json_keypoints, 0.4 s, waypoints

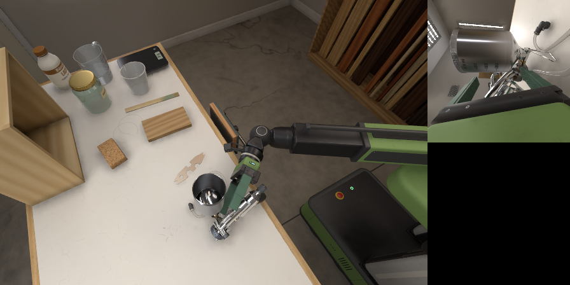R 284 784 1005, -59 81 -3, 25 14 -96, 110. Camera 126 884 1656, 48 -21 -85, -47 -88 -4
{"arm": {"points": [355.1, 687.0, 1009.6, 267.9, 774.5, 1067.4, 300.7, 793.1, 943.4]}}

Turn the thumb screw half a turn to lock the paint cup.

{"arm": {"points": [355.4, 690.9, 1003.0, 266.7, 780.3, 1055.7, 303.0, 794.8, 931.7]}}
